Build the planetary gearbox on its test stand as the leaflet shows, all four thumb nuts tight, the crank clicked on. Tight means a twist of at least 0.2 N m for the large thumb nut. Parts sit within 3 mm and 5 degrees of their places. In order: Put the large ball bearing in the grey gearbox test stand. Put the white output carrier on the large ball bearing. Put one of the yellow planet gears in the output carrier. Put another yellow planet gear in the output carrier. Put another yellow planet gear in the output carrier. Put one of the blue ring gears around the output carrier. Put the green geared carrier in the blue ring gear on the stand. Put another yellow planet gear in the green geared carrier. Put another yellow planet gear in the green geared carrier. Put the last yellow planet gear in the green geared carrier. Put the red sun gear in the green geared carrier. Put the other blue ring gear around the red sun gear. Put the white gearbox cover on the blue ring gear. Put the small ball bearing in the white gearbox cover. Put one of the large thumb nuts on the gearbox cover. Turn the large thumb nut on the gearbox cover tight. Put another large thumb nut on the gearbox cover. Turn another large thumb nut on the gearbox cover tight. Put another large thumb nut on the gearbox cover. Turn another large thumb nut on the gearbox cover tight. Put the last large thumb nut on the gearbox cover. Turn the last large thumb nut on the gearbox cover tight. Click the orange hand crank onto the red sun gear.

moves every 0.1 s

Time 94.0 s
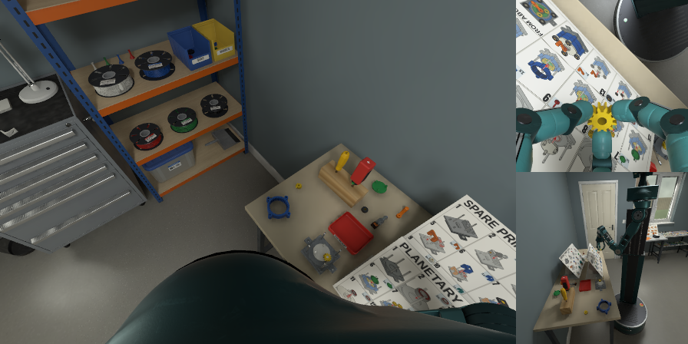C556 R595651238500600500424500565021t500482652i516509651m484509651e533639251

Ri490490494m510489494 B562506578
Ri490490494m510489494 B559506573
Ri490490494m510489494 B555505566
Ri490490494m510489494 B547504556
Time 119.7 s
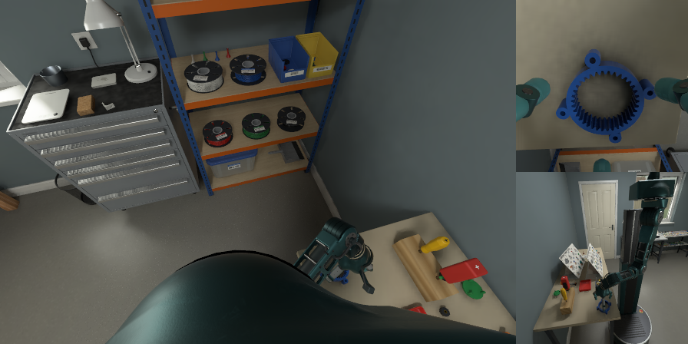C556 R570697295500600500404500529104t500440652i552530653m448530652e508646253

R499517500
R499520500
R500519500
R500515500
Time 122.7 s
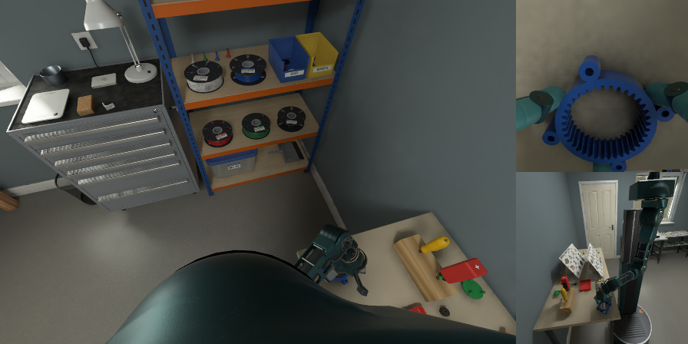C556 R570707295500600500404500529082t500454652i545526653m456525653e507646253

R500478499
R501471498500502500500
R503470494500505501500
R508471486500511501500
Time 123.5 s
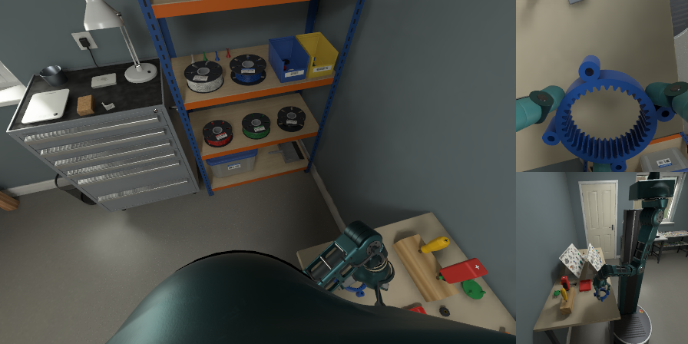C556 R576686283497600501416497554082t500454652i545526653m456525653e512646254

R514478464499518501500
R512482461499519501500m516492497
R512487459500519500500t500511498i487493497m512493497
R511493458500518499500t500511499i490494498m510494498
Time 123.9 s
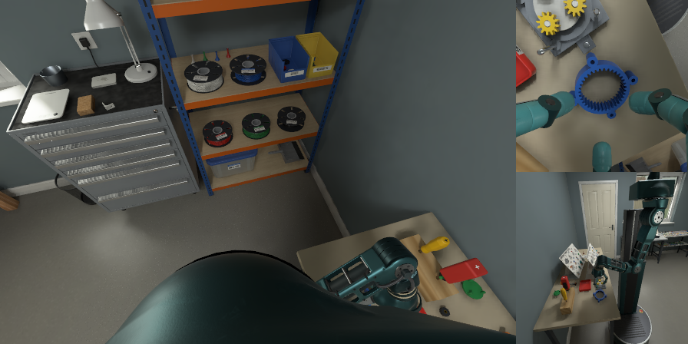C556 R582678267497600502434496575051t500465650i529517650m471517650e517645253

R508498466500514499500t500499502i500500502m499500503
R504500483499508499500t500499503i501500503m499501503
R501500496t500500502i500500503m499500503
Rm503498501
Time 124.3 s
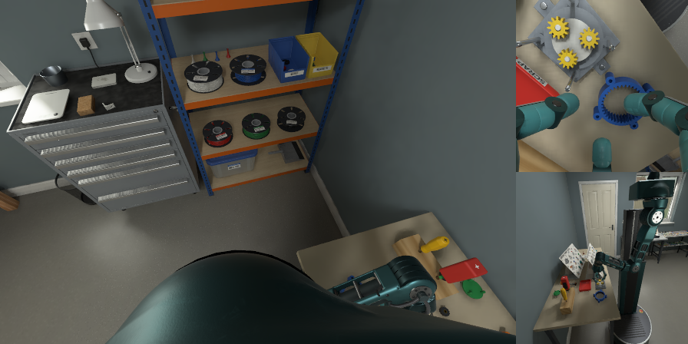C556 R584677258498600502445497583045t500469652i527515652m473515652e518645251

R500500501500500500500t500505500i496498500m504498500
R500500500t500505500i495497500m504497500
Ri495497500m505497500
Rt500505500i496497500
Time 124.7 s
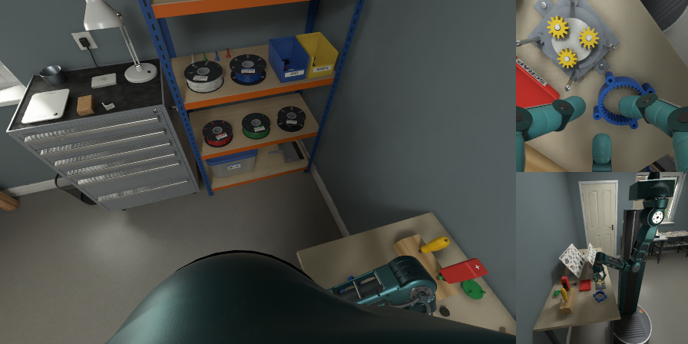C556 R584677258498600502445497583034t500475652i522512653m478513653e518645251

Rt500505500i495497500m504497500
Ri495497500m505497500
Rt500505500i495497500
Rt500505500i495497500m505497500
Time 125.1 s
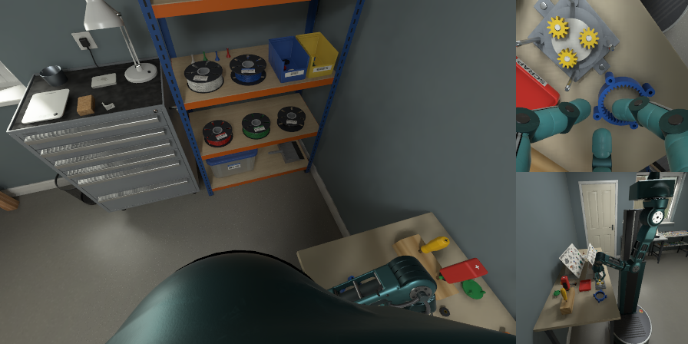C556 R584677258498600502445497583023t500479652i517510653m483510653e518645251

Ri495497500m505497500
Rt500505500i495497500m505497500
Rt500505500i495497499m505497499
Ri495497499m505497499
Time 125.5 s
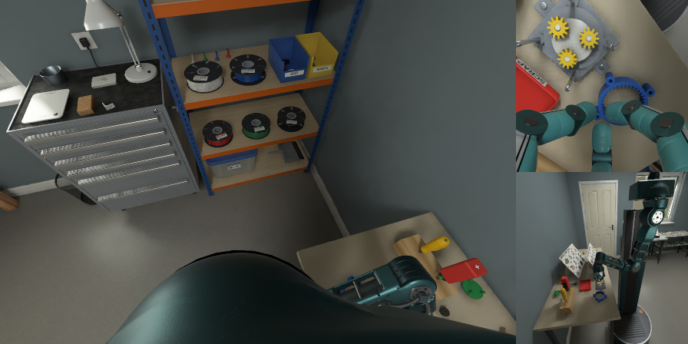C556 R584677258498600502445497583011t500485652i511507653m488507653e518645251

Rt500505500i495497500m505497500
Rt500505500
Rt500501500i501500500m499500500
R501501503500497500500t500492500i508505499m493504499
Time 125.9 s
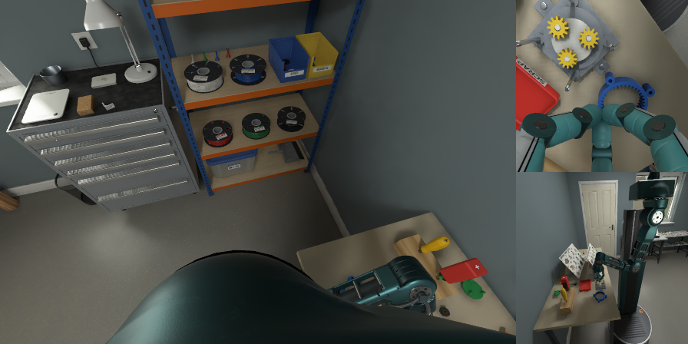C556 R584677258498600502445497583001t500491653i507504653m492505653e518645251

R502502506500494499500t500486499i513507499m488507499
R504504511499489498500t500482500i516509500m484509500
R505506515499485498500t500482500i517510500m483510500
R505508518499483498500t500482500i517510500m483510500
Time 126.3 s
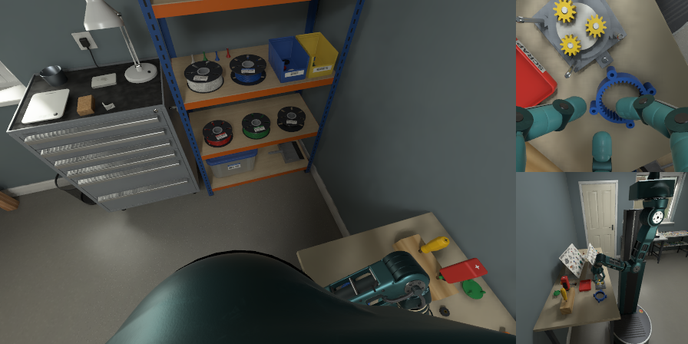C556 R586679262500600501433499574037t500472652i523513652m477513652e517645252

R504510518500482498500t500482500i517510500m483510500
R500513515500481498500t500482500i517510500m483510500
R496517511500481499500t500482500i517510500m483510500
R492519508500481500500t500484500i515508500m485508500
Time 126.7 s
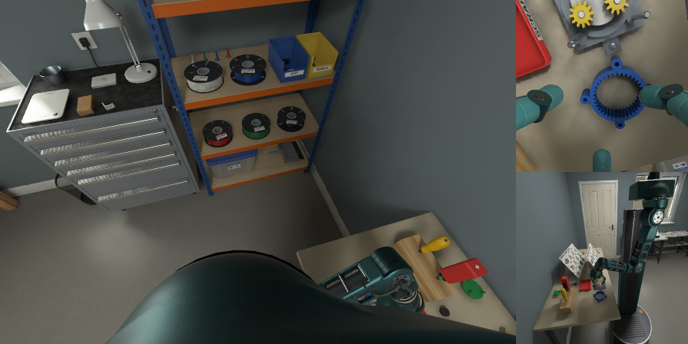C556 R586685268501600500416501554083t500450652i543525652m457525652e513646251

R490518507500481500500t500490500
R488516507500482500500
R487515509500483501500
R491515508500488501500
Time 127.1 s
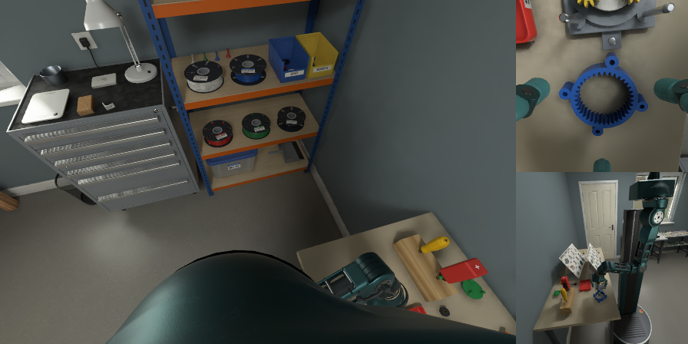C556 R582691271501600500405501532103t500440653i552530652m448530652e506647248

R496517504500494500500
R499513501
R500506500
hold
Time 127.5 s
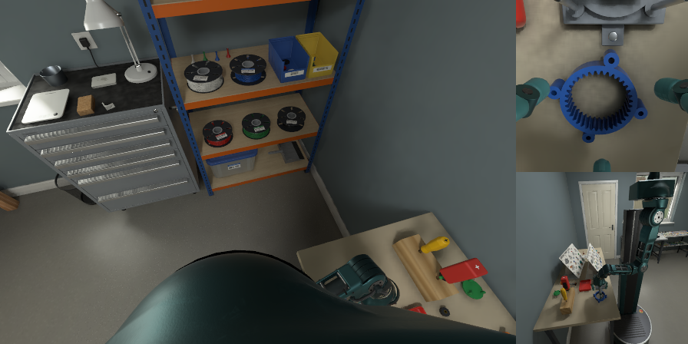C556 R580697273500600500403500524103t500440653i552530652m448530652e504647247

hold
R500509500
R500518500
R500521500
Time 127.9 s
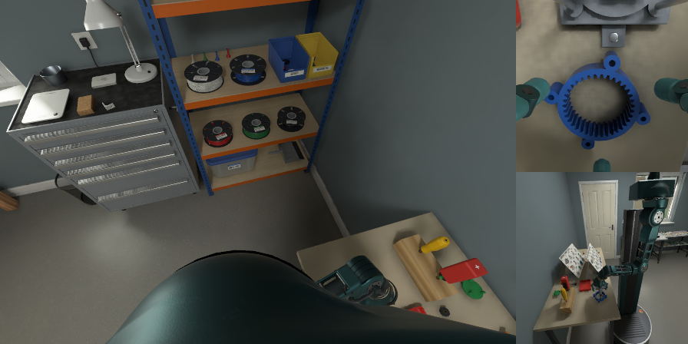C556 R580701273500600500403500524103t500440653i552530652m448530652e504647247

R500519500
R500515500
R499510500
R500505500
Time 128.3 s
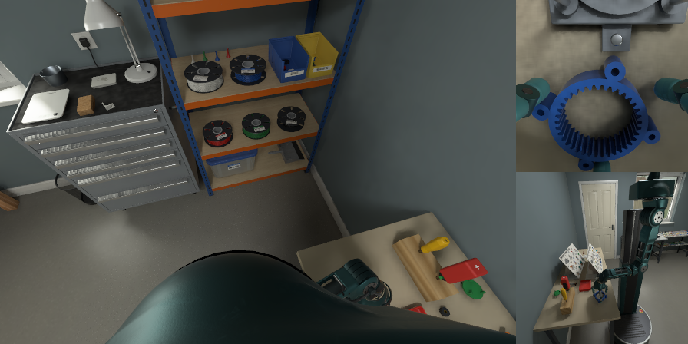C556 R580707273500600500403500524103t500440653i552530652m448530652e504647247

hold
hold
hold
Rt500507500i495497500m505497500
hold
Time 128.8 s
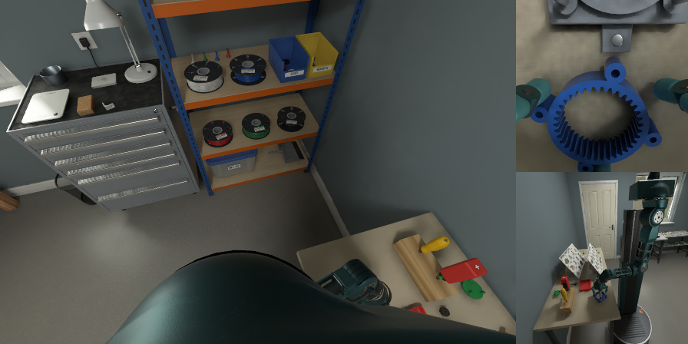C556 R580707273500600500403500524102t500441653i551530652m449530652e504647247

hold
Rt500501500i495497500m505497500
Rm505497500
Rt500501500i496497500
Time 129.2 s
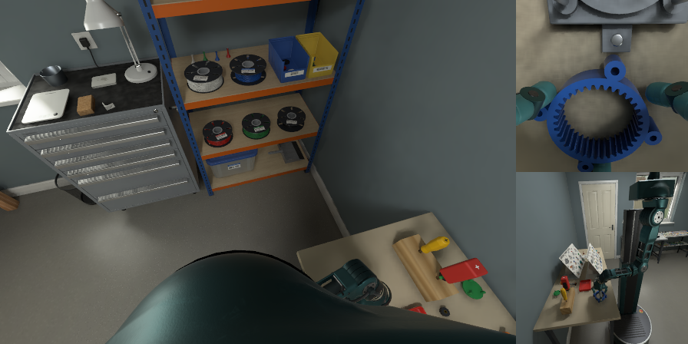C556 R580707273500600500403500524088t500446653i545526652m455526652e504647247

Rt500504500i496497500m504497500
Ri496497500m500500501
Rt500499500i496498500
Rt500499500i496498500
Rt500503500m504497500
Rt500509499i491495498m510494498
Rt500513498i486492497m516491497
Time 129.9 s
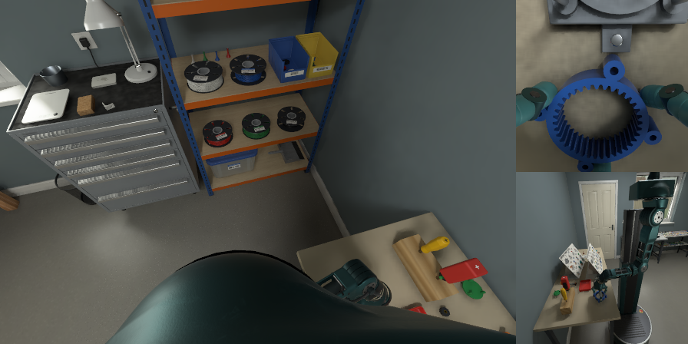C556 R580707273500600500403500524082t500448652i540523652m457525653e504647247

Rt500513498i485491497
hold
hold
R500490500i486492497
R500479500
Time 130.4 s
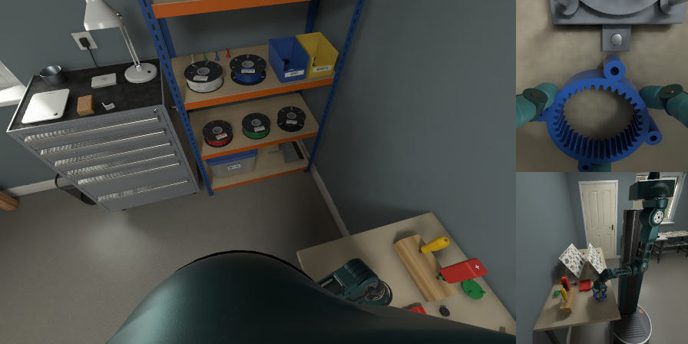C556 R580705273500600500403500525081t500448652i540523652m457525653e504647247

R500472500
R500468501
R501466504500502501500
R503465506501504501500
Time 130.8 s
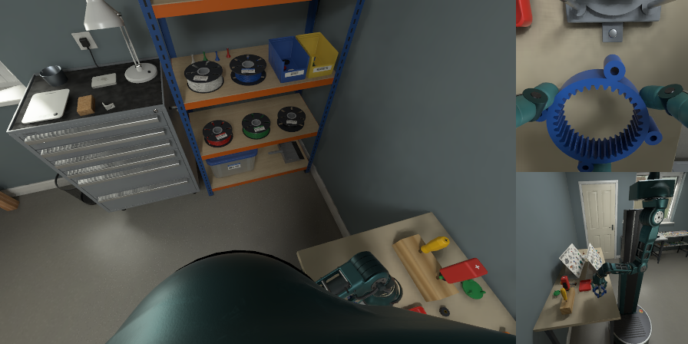C556 R580693273500600500403500526081t500448652i540523652m457525653e506647248

R507463498501509500500
R510461486500513499500
R510470469500516500500
R508481456499517501500
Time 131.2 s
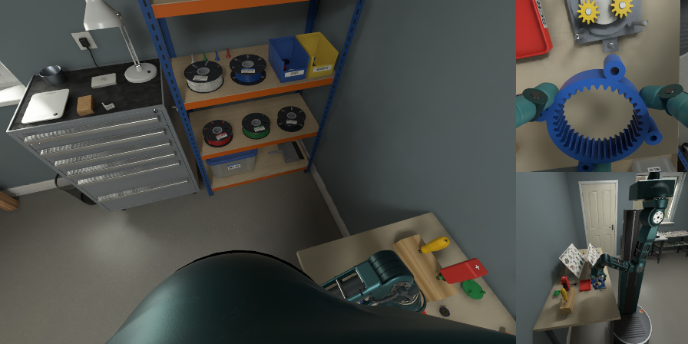C556 R584678265501600501410500544081t500448652i540523652m457525653e511646249

R506489449499518501500
R504491449499517500500
R503495454499516500500
R502500462499514501500m515493497
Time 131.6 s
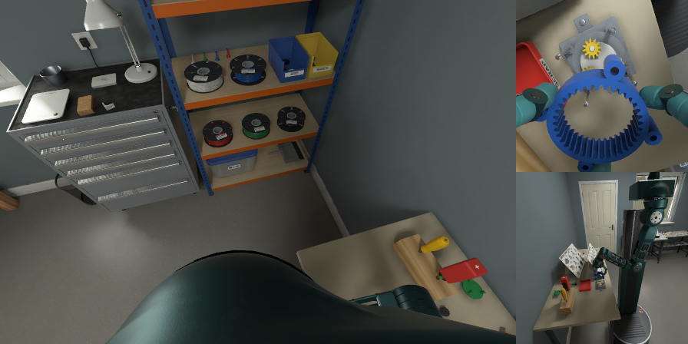C556 R586675245501600501424500565081t500448652i540523652m457525653e513646247

R501507476499510501500m515493497
R501511488499505500500m515493497
R500508496m515493498
Rm515493498
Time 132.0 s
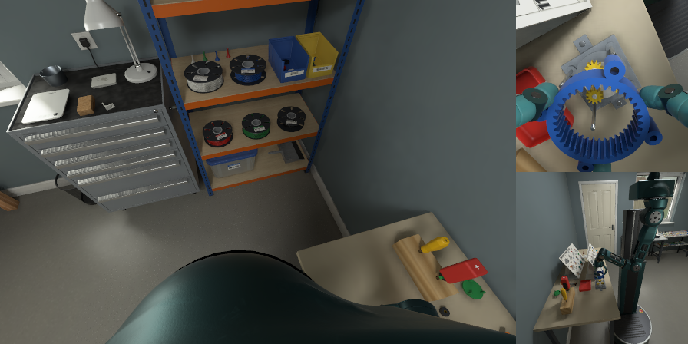C556 R586678240500600500428500570081t500448652i540523652m457525652e513646246

Rm515493498
Rm516493498
R500501500m516493498
R499508501m516493498
R497515501m516493498
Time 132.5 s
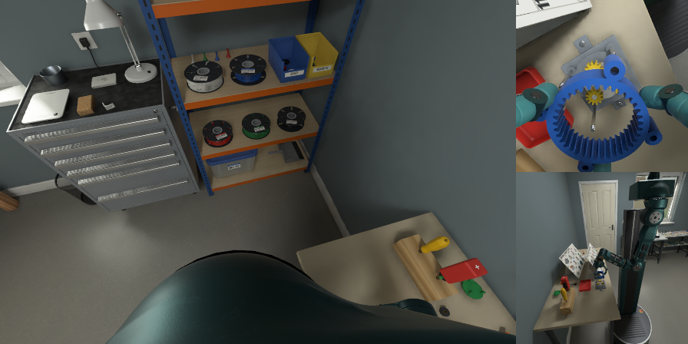C556 R586679241500600500428500570081t500448652i540523652m457525653e512646246

R497517501m516493498
R499515500m516493497
R500509500m516493497
Rm516493497
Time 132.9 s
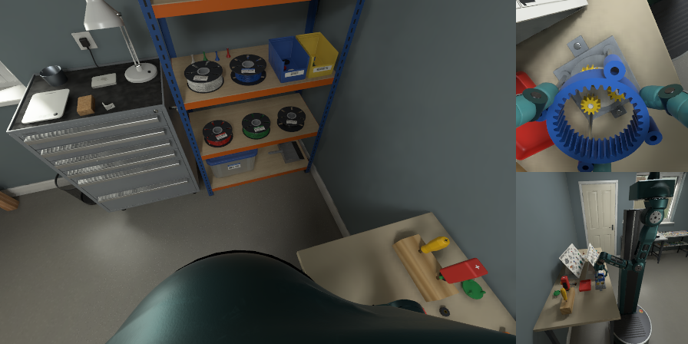C556 R586685241500600500428500570081t500448652i540523652m457525652e510646246

Rm516494498
Rm516494498
Rm516494498
R499501500m516494498
Rm516494497
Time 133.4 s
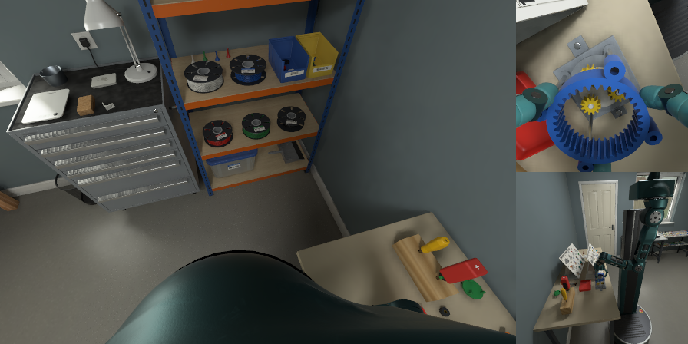C556 R585685241500600500428500570081t500448652i540523652m457525653e510646246

R500502500m516494497
R500503500m516494498
R500503500m516494498
R500502500m516494498
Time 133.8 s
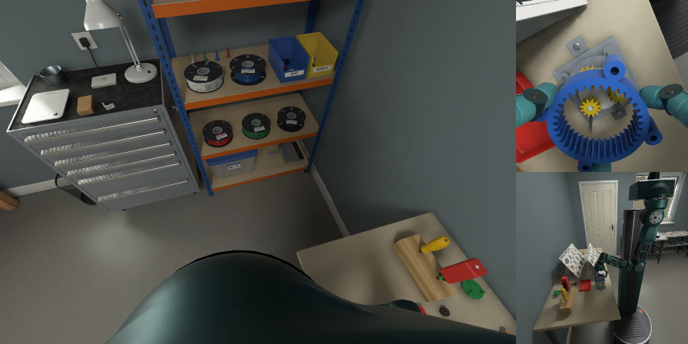C556 R585687241500600500428500570081t500448652i540523652m457525653e509647246

R500501500m516494498
Rm516494498
Rm516494498
Rm516494497
R500501500m516494497
R500508500m516494498
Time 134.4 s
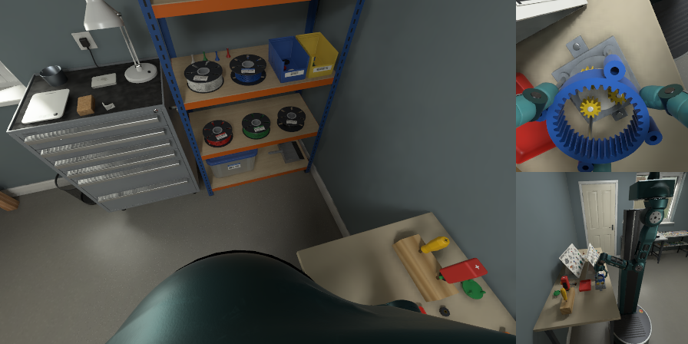C556 R585687241500600500428500570081t500448652i540523652m457525652e509647246

R500515500m516495498
R499519500m516495498
R500519500i486493497m517495497
R500514500i485493497m517495497
